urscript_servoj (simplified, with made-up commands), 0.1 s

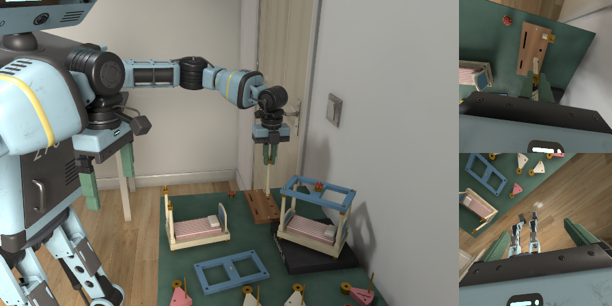R joints 114 49 -80 121 -73 102 -105, 362 -203 1160, 0 -1 -100, 0 -100 1, 110. L joints 99 40 -95 65 -89 83 -41, 584 340 980, 0 0 -100, 92 40 0, 12. Torso joints 498. Base. Camera 707 -703 1496, -22 88 -43, 97 24 1
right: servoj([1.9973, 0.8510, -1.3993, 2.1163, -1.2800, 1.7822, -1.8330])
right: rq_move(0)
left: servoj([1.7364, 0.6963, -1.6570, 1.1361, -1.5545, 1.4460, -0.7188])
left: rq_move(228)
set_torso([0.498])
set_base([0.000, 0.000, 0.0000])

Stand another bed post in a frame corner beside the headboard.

left: servoj([1.7486, 0.6364, -1.6489, 1.1928, -1.5609, 1.4645, -0.5787])
left: rq_move(240)
set_base([0.000, 0.000, 0.0002])
